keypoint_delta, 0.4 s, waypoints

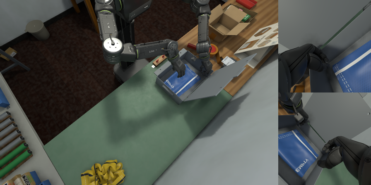R 239 737 419, 0 100 0, 79 0 -61, 34, tips 13 16 104, 17 62 105, 3 63 105, -11 63 102, -23 65 92. L 453 849 473, 1 100 -1, -67 1 74, 5, tips 13 -31 104, 17 -47 105, 4 -49 105, -11 -44 103, -23 -45 91. Base. Camera 951, 0 94 35, 100 1 0

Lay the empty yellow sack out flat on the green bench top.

R500500500497500503504500498t500499500i500499500m500500500r500499500l500500500 L432398563498500509499501492t500503500i500497501m500498500r500492500l500492500 B500500500
